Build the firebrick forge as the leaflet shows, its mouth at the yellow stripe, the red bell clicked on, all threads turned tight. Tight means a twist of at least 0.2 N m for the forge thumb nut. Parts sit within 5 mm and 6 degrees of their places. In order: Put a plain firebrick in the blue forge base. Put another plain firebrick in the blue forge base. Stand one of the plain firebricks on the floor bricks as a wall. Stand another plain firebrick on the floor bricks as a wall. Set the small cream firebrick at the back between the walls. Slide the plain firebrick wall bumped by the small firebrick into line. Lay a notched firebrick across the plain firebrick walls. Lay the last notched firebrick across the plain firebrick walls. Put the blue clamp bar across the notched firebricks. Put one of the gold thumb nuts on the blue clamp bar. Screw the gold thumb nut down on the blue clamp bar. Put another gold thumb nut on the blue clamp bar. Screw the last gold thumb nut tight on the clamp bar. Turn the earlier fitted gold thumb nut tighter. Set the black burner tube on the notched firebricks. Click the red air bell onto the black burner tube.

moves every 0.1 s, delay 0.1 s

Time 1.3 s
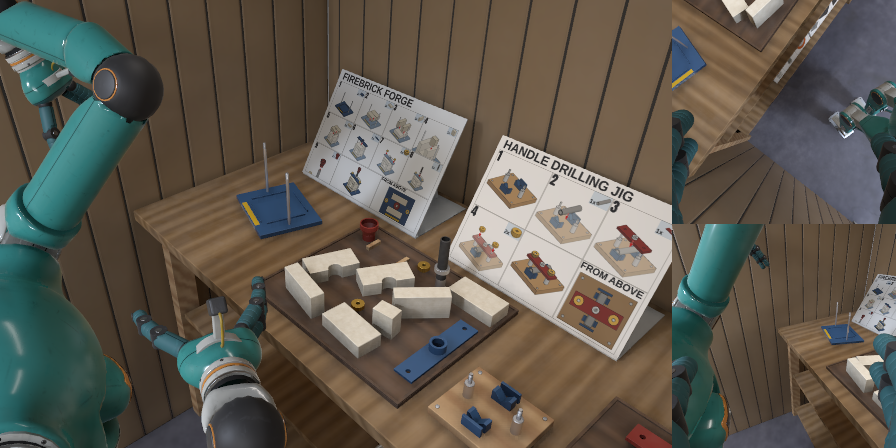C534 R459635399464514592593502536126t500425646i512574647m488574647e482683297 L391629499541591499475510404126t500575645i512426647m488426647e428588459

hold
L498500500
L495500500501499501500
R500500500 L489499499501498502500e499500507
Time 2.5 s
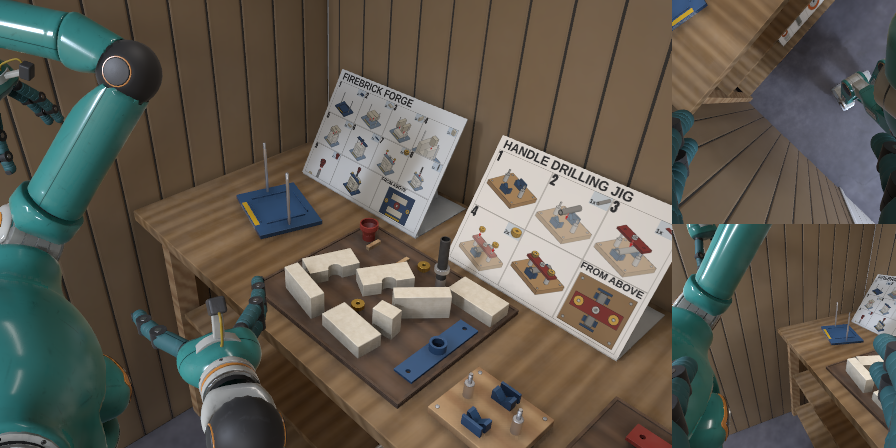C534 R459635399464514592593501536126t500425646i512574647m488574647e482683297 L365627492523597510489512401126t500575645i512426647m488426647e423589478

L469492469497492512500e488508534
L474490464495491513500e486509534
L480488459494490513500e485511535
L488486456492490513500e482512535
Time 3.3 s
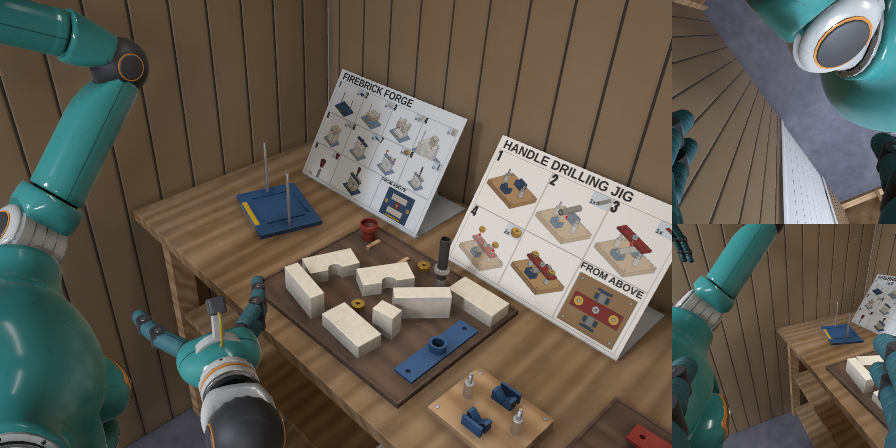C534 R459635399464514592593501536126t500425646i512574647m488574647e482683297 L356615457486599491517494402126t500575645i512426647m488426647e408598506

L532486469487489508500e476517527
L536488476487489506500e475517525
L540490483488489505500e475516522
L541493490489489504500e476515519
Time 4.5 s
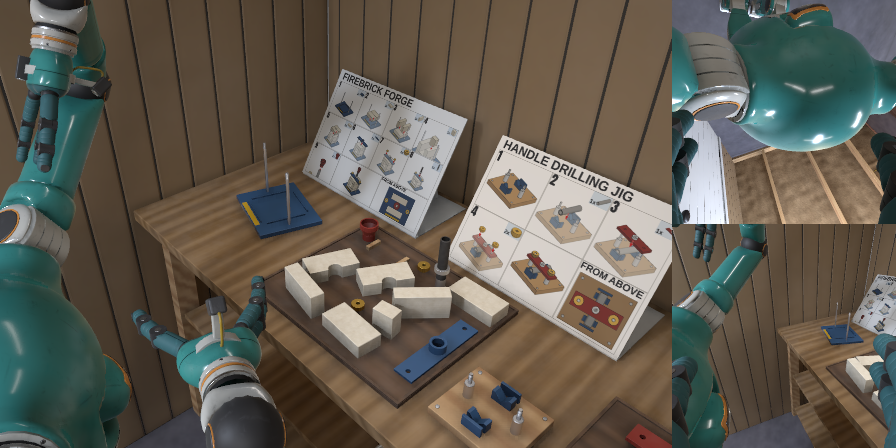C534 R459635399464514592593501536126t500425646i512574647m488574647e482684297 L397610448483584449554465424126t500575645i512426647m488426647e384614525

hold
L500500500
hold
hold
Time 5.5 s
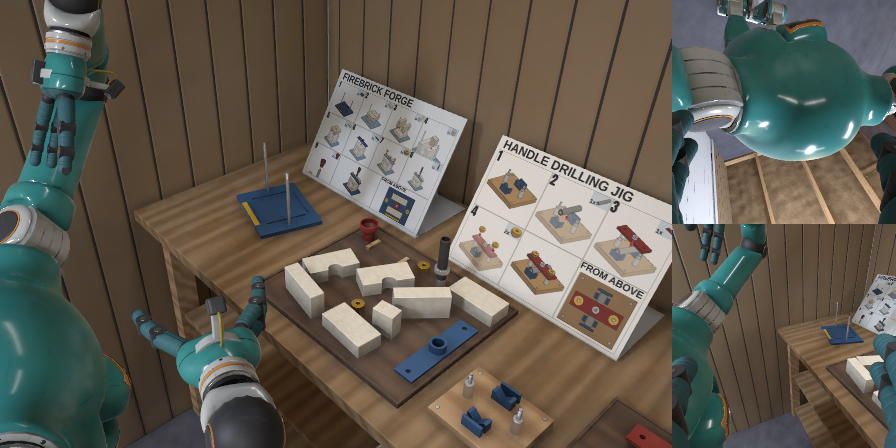C534 R459635399464514592593501536126t500425646i512574647m488574647e482683297 L404613448486585450559466426126t500575645i512426647m488426647e387614524

L542520498506490499500e512497496
L547525498508488498500e516498496
L553530500509487497500e519498495
L556535502511488496500e521498494
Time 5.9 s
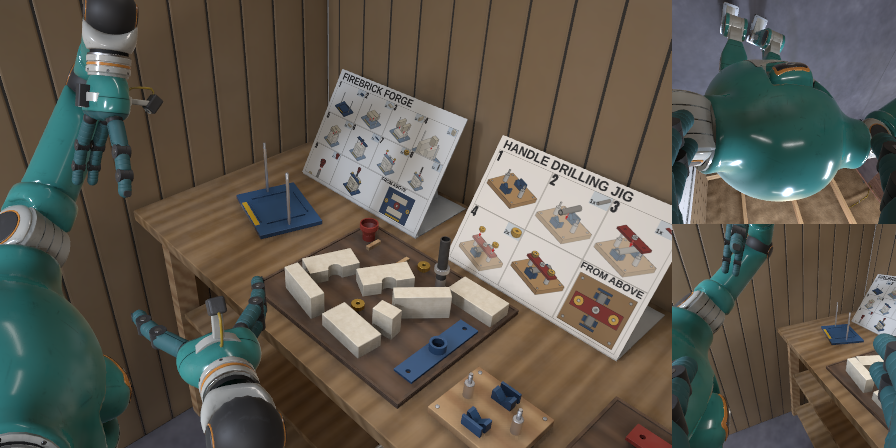C534 R459635399464514592593501536126t500425646i512574647m488574647e482683297 L423623447494590457569473433126t500575645i512426647m488426647e394613522

L559541505513488495500e523499493
L559545507515488493500e523499492
L558547510517489492500e525499490
L556548513518491491500e525500489
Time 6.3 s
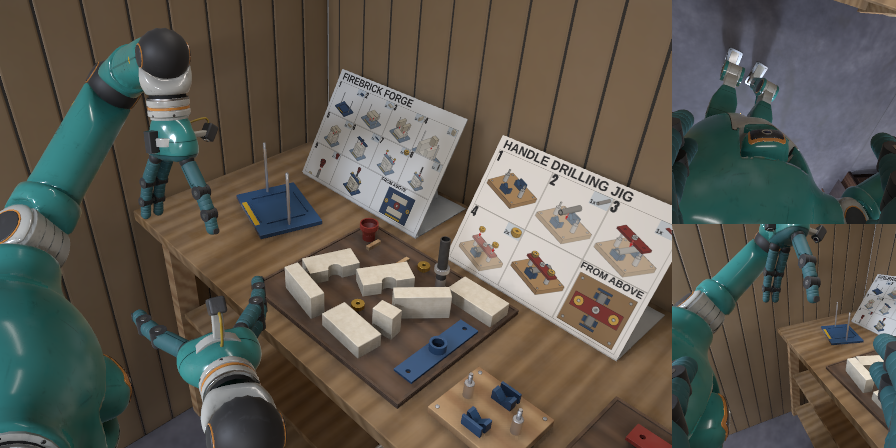C534 R459635399464514592593501536126t500425646i512574647m488574647e482683297 L448641451506597477578481440126t500575645i512426647m488426647e404613519

L553549515519493490500e525502489
L550548517520496489500e525502488
L545545517520498489500e523501488
L541542517519500489500e522502487
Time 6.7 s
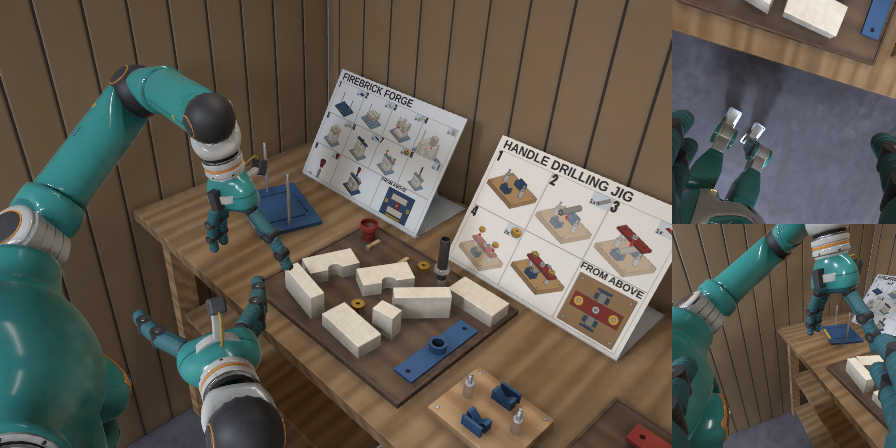C534 R459635399464514592593501536126t500425646i512574647m488574647e482683297 L470662458520598506580487442126t500575645i512426647m488426647e415614513

L537539515518503489500e521503487
L533534513518505489500e519503488
L529529511517507489500e518504488
L525526509515508490500e516505489
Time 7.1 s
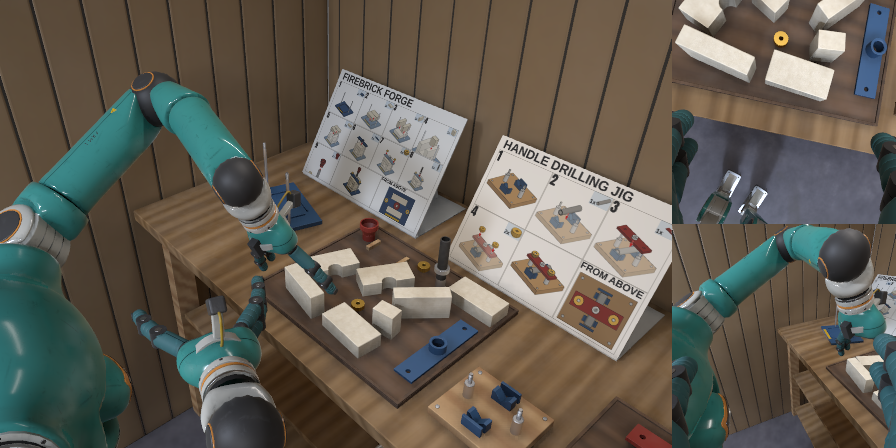C534 R459635399464514592593501536126t500425646i512574647m488574647e482683297 L486678466535589530575492435126t500575645i512426647m488426647e424615508

L521522506513508492500e514504490
L517519504511508493500e512503490
L514515502509507494500e510503492
L510511501507506496500e508504494
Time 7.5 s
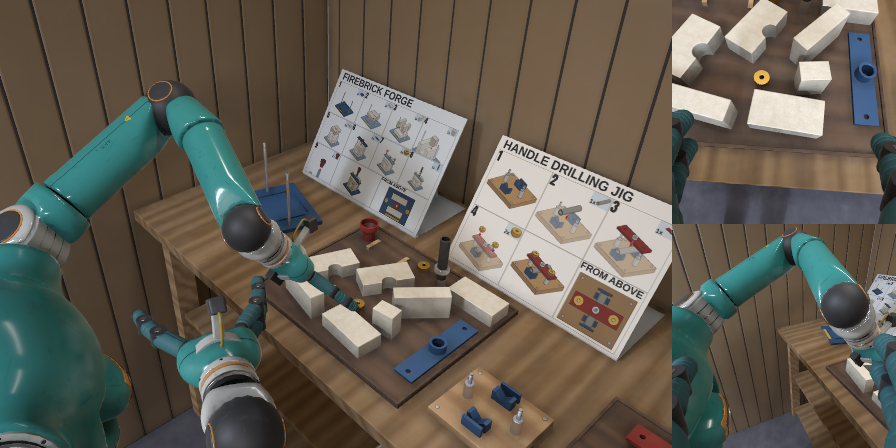C534 R459635399464514592593501536126t500425646i512574647m488574647e482683297 L495687468548578540566497425126t500575645i512426647m488426647e430617504

L507508500505504497500e506502495
L504505500503503498500e503501497
L502502500
hold
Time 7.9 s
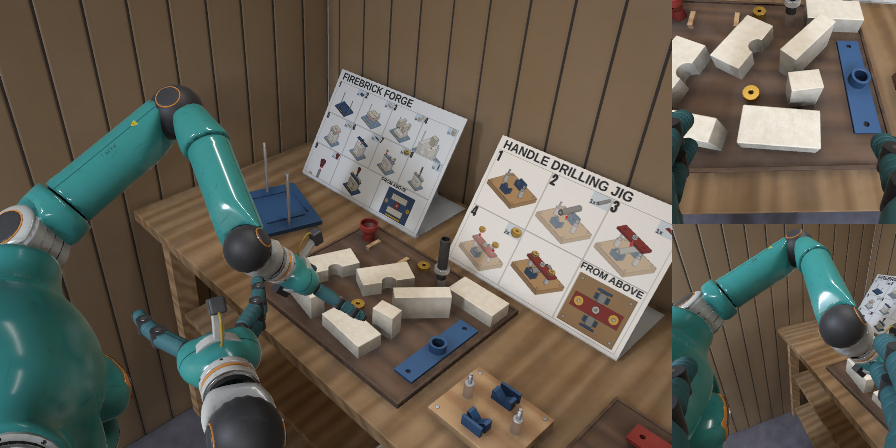C534 R459635399464514592593501536126t500425646i512574647m488574647e482683297 L498690468554573542562500421126t500575645i512426647m488426647e431618503

hold
hold
L501507501499500501500t500497500i500503500m500503500
L503515502499500502500t500491503i500507502m500507502
L505524504498500503500t500497500i500503500m500503500
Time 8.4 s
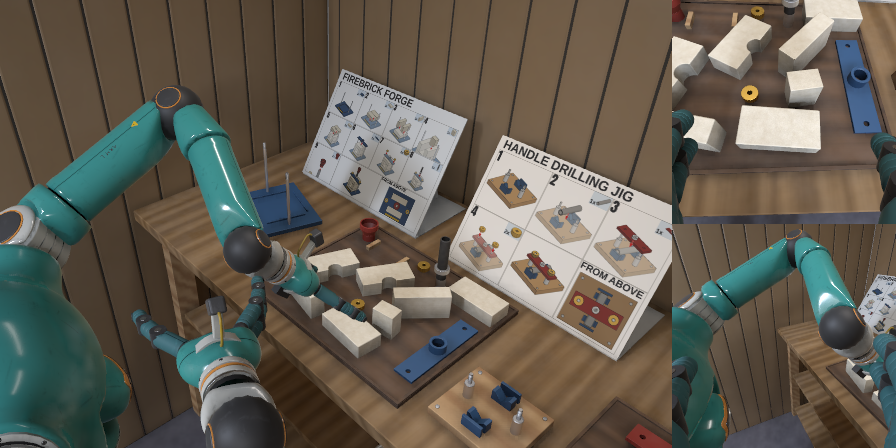C534 R459635399464514592593501536126t500425646i512574647m488574647e482683297 L498692469553574541562500421126t500573646i512428647m488428647e432620503

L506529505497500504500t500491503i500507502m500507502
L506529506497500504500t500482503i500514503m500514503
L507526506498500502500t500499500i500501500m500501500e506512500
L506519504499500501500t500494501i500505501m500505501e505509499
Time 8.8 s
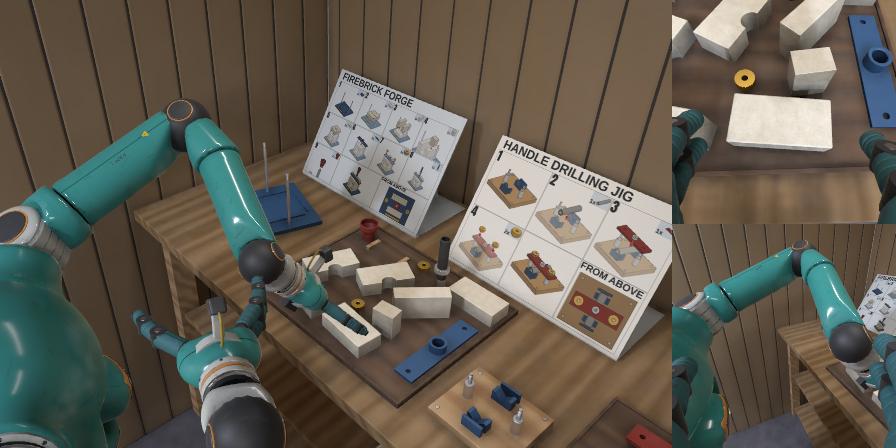C534 R459635399464514592593501536126t500425646i512574647m488574647e482683297 L500704471549578539562500421104t500560649i512438649m488438649e435626504

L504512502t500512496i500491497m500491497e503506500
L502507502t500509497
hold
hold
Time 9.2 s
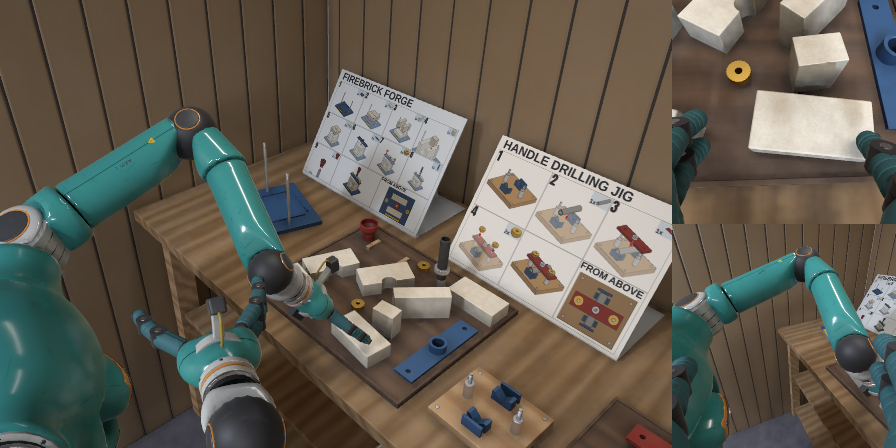C534 R459635399464514592593501536126t500425646i512574647m488574647e482683297 L502709472548579538562500421119t500569646i512432647m488432647e436628504

hold
L500495494501501498500t500503500i500497500m500497500
L499492487502502497500t500502500
L501493482503503496500
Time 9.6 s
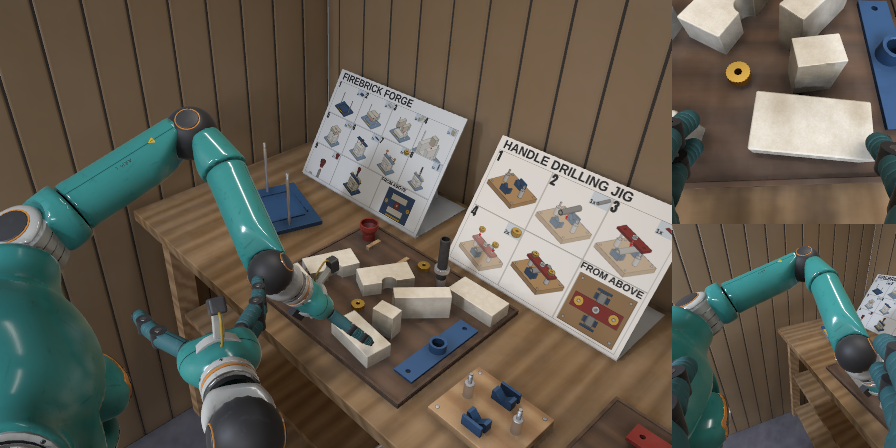C534 R459635399464514592593501536126t500425646i512574647m488574647e482683297 L502708470550578538561500421126t500572646i512429647m488429647e437627502

L504497482504503495500
L505503490503502496500
L504507498
L502506502
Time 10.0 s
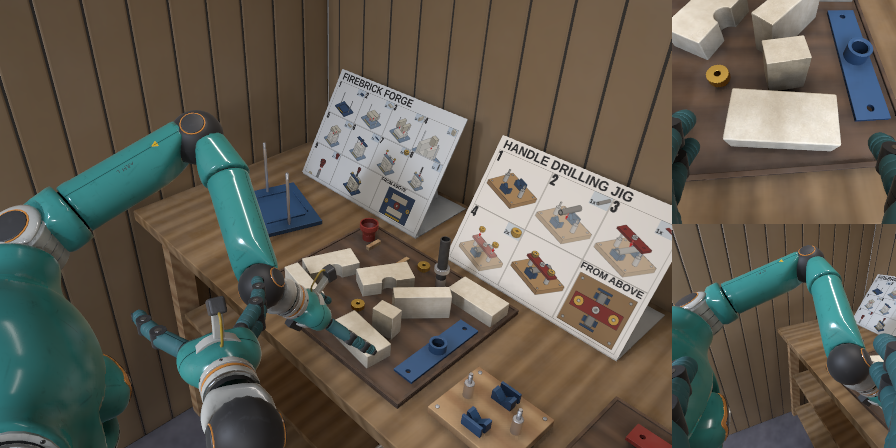C534 R459635399464514592593501536126t500425646i512574647m488574647e482683297 L503707465556573540558500419126t500573646i512428647m488428647e440629499

L501502501
hold
hold
L503506502
L506512504
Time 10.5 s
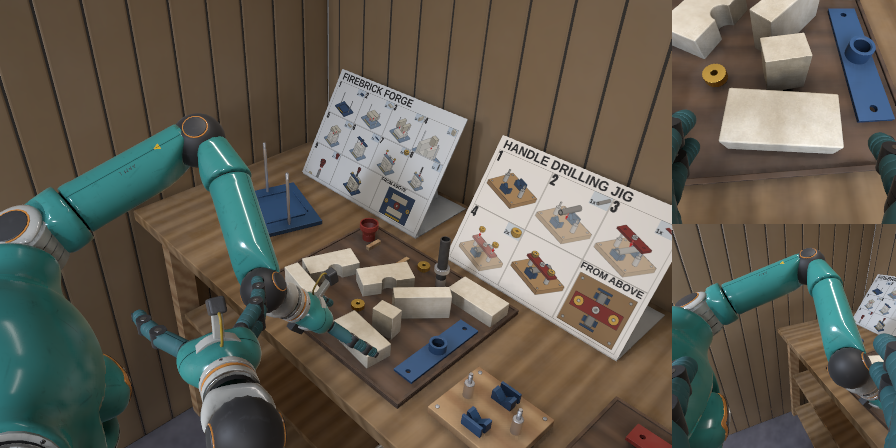C534 R459635399464514592593501536126t500425646i512574647m488574647e482683297 L504708465556573540558500419126t500573646i512428647m488428647e440630499

L508517505
L509518505t500495500i500504500m500504500
L507515505t500488500i500512500m500512500
L505511504
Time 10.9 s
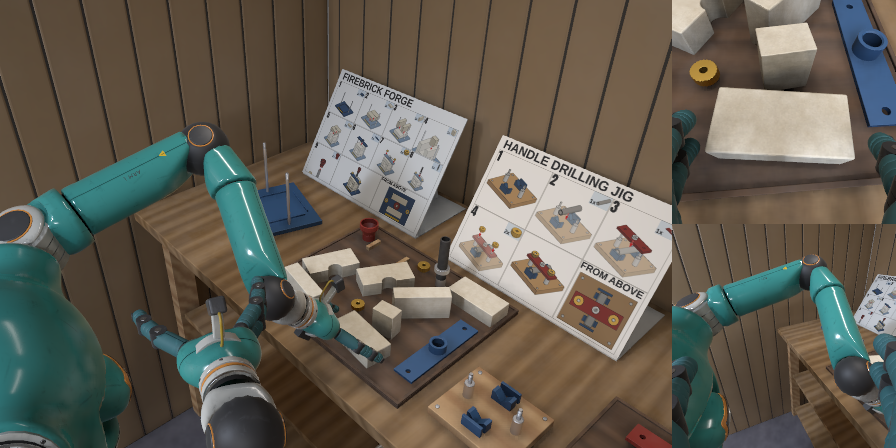C534 R459635399464514592593501536126t500425646i512574647m488574647e482683297 L507716467556573540558500419123t500570646i512430647m488430647e442635499

L502506502t500498501i500501501m500501501
Lt500489503i500507503m500507503
Lt500475503i500518504m500519504
Lt500466501i500526503m500526503
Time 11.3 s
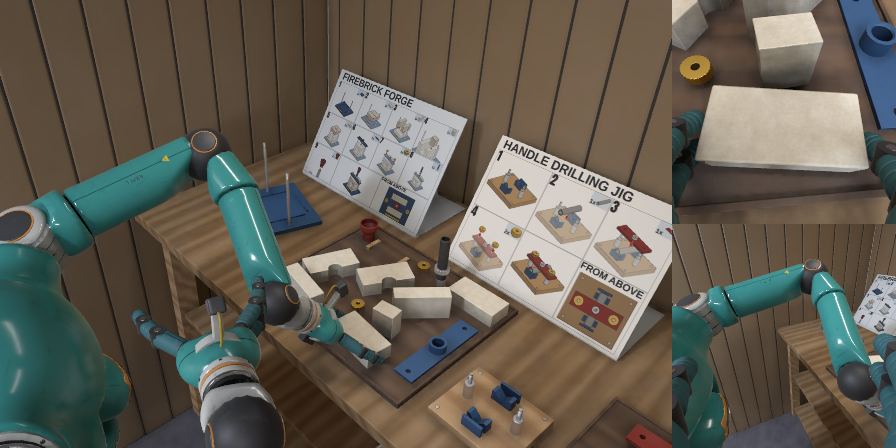C534 R459635399464514592593501536126t500425646i512574647m488574647e482683297 L508718468556573540558500418110t500563647i512436648m488436648e442636499

hold
Lt500467500i500527502m500528502
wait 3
L500493500
L500484500e496488501
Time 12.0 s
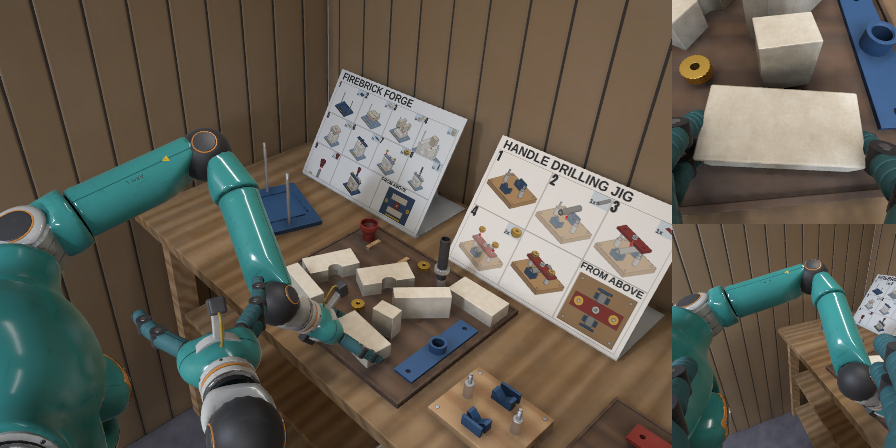C534 R459635399464514592593501536126t500425646i512574647m488574647e482683297 L508717468555573540558500419108t500561647i512437648m488436648e442635499

L496475499e493481502
L490469498e490479505
L484465498e485475507
L479466498
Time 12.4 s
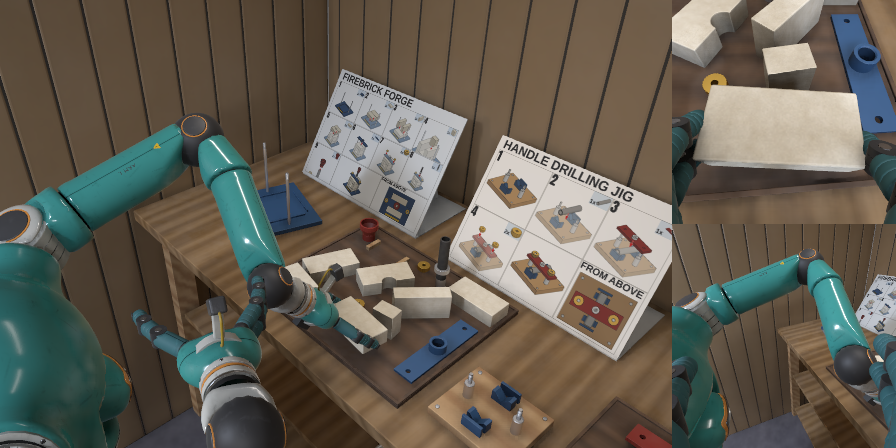C534 R459635399464514592593501536126t500425646i512574647m488574647e481683297 L504704468556573539558500418108t500561647i512437648m488436648e438626501

L479473498
L484475498500500500500
L488483499
L492488499
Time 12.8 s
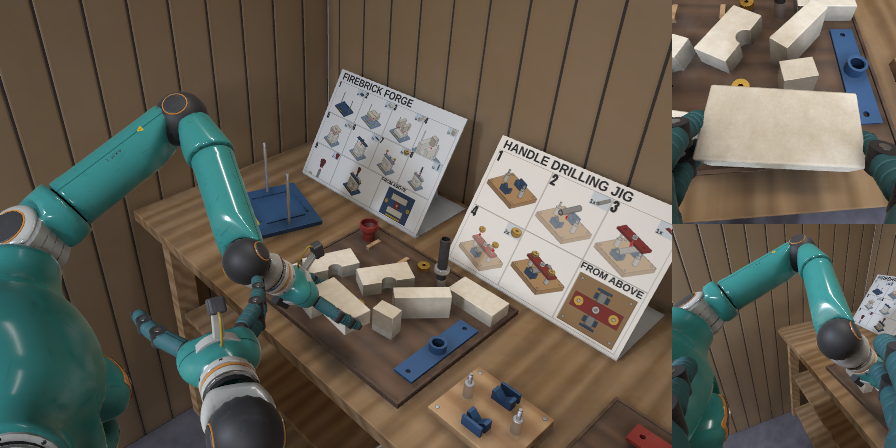C534 R459635399464514592593501536126t500425646i512574647m488574647e482683297 L497694467556573539558500418108t500561647i512437648m488436648e432620503

L496494500
hold
hold
B501500500
B508500504
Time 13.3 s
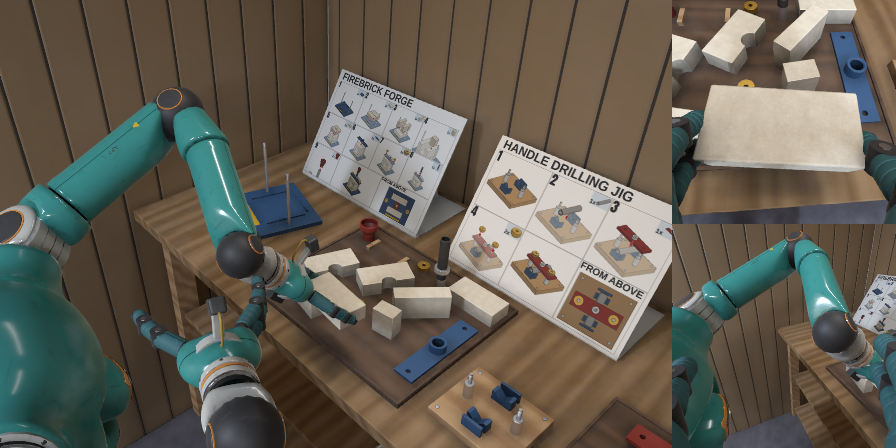C534 R459635399464514592593501536126t500425646i512574647m488574647e482683297 L496693467556573539558500418108t500561647i512437648m488436648e431619504

B521501512
L502501501 B535503520
B547504526
B555505530
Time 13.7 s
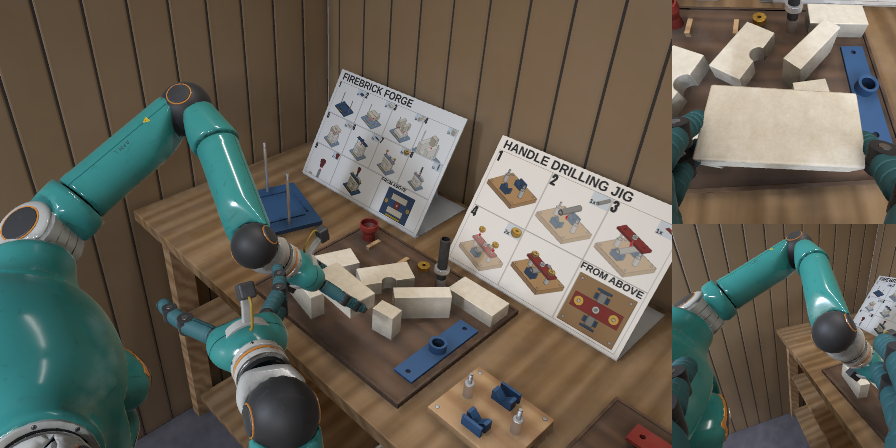C534 R471635409459514590591501541126t500425646i512574647m488574647e499683309 L504692479554573542562500422108t500561647i512437648m488436648e437619512

B558505531
B557505531
B551504528
B541503523
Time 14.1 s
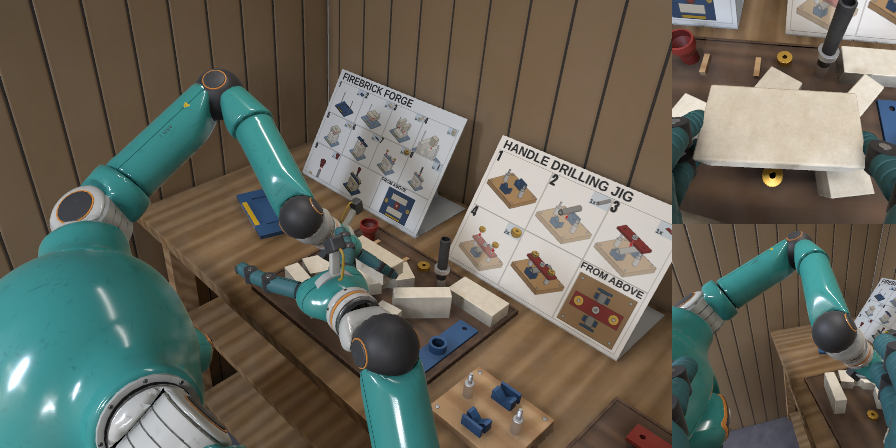C534 R492635429451514586587502549126t500425646i512574647m488574647e528683332 L518693502549573547569500428108t500561647i512437648m488436648e448619529

B528502516
B514501508
hold
hold
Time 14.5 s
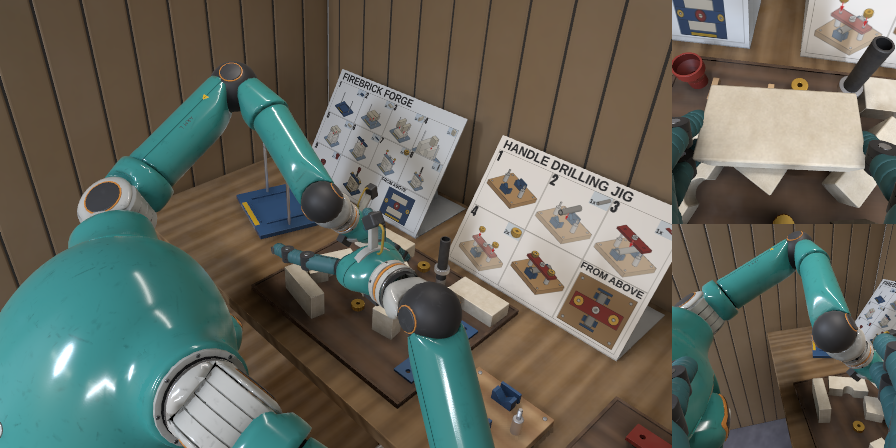C534 R497635436448514584585502552126t500425646i512574647m488574647e537683340 L521693510548573548571500430108t500561647i512437648m488436648e451619534

hold
hold
hold
hold
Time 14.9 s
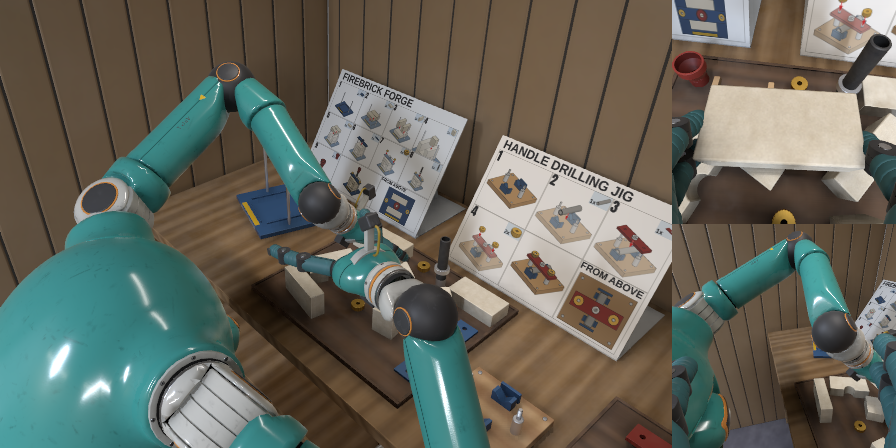C534 R497635436448514585585501552126t500425646i512574647m488574647e536683339 L521693509548573549571500430108t500561647i512437648m488436648e450619534

hold
L495495505500501500500
L489490513500502500500
L480483522500503500500
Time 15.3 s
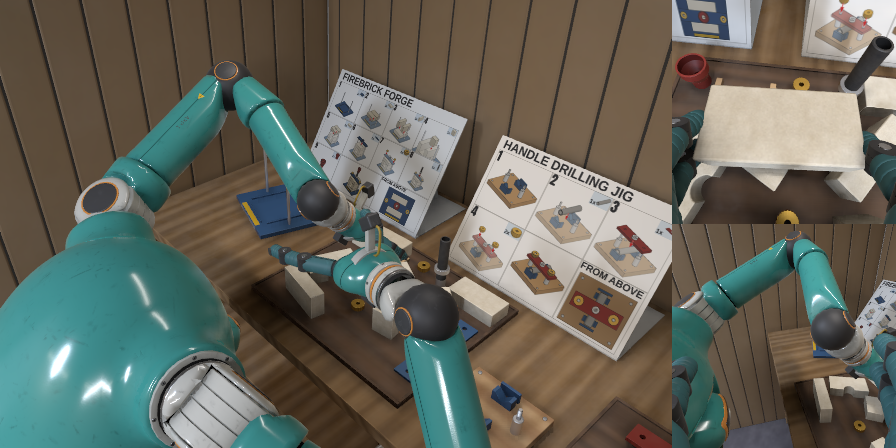C534 R497635436448514585585501552126t500425646i512574647m488574647e537683339 L518691512549573548570500429108t500561647i512437648m488436648e446618536

L474479528500504500500
L470476533500504500500e442494522
L467475536500505500500e434498519
L465477538501505500500e430504516
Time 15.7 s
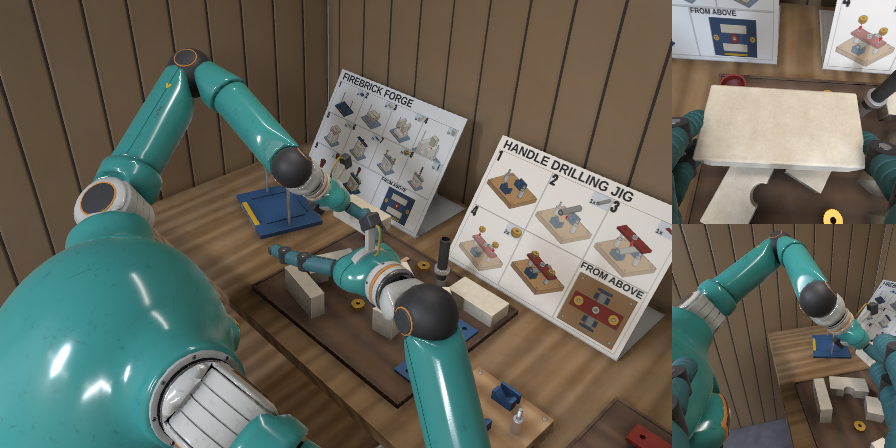C534 R497635436448514585585501552126t500425646i512574647m488574647e536684339 L506681525552573544565500424108t500561647i512437648m488436648e422616546

L464481539501505500500e429512512
L464484539500505500500e431518506
L463488540500505501500
L462492541500505501500
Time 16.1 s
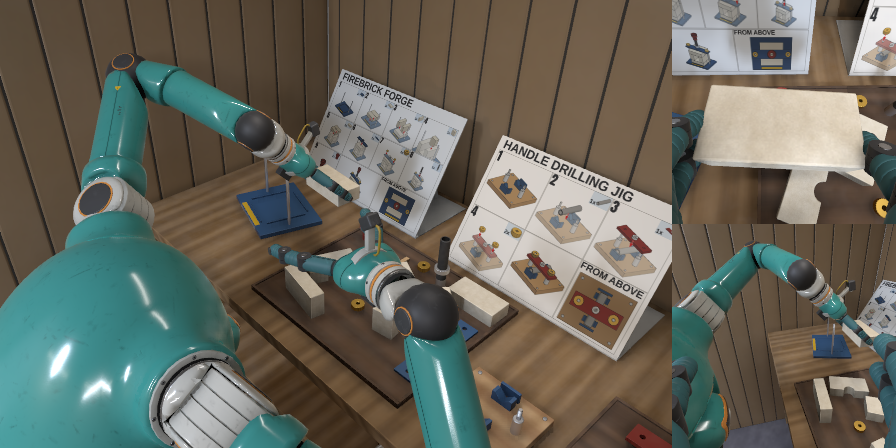C534 R497635436448514585585501552126t500425646i512574647m488574647e536684339 L490674541555573540559500419108t500561647i512437648m488436648e391623549

L462495541500505500500
L462497541501505500500
L462499541501505500500
L461500541500505501500e457527481
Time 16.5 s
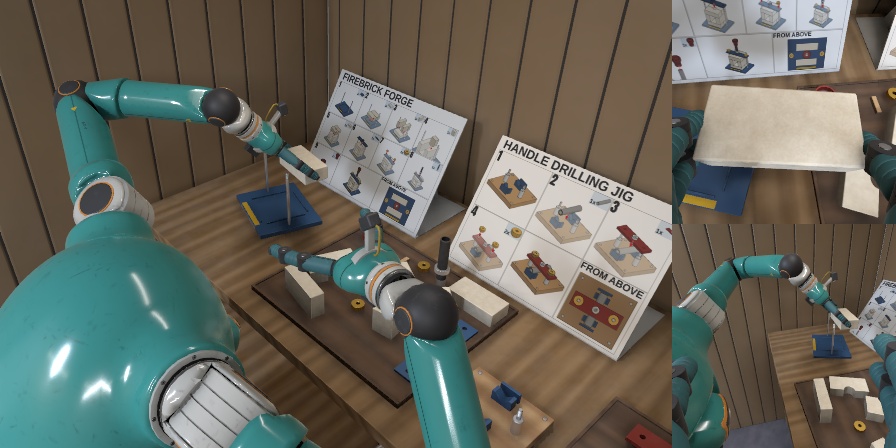C534 R497635436448514585585501552126t500425646i512574647m488574647e536684339 L474673559558573536553500415108t500561647i512437648m488436648e366636543

L462500540500505501500e465527482
L462502540501505500500e471524482
L463506539501505500500e476519483
L466516536500505500500e481515485
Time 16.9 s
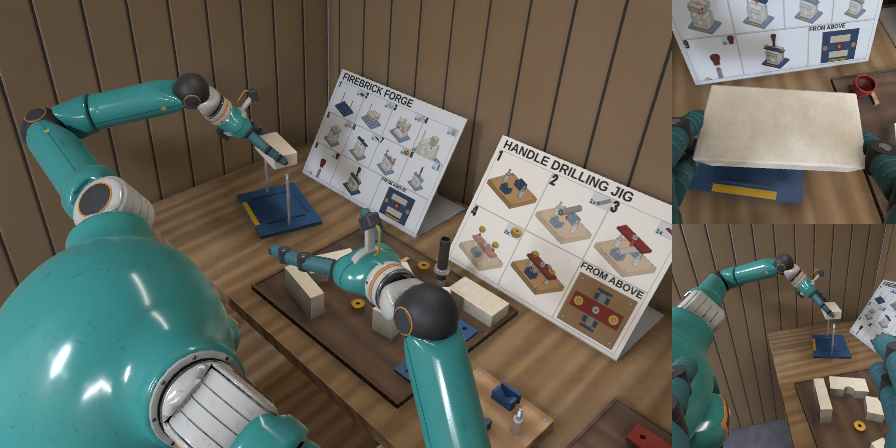C534 R497635436449514585585501552126t500425646i512574647m488574647e537683339 L458674576561573531546500411108t500561647i512437648m488436648e353646535

L471528531500504501500e486512488
L482540519501503501500e490508491
L493549507e495501495
L501549500e501488500
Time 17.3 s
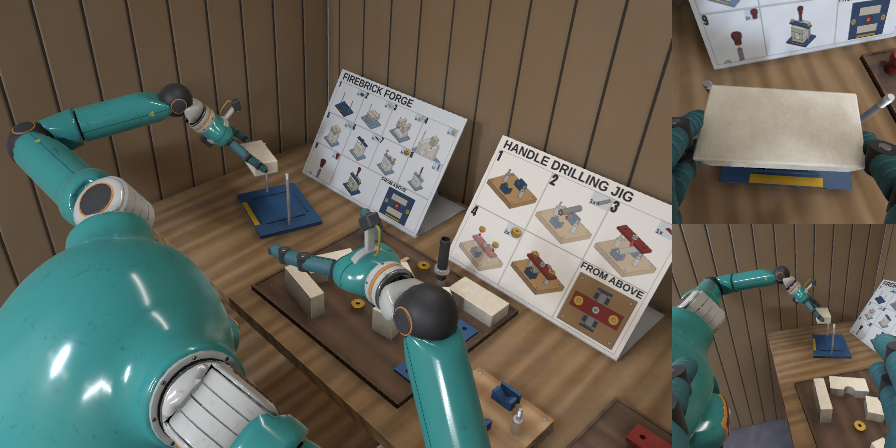C534 R497635436448514585585501552126t500425646i512574647m488574647e537683339 L449690585562573528542500409108t500561647i512437648m488436648e348649531

L505546497e507480505
L508538498e513483510
L510531500e515486512
L510521502e516488512
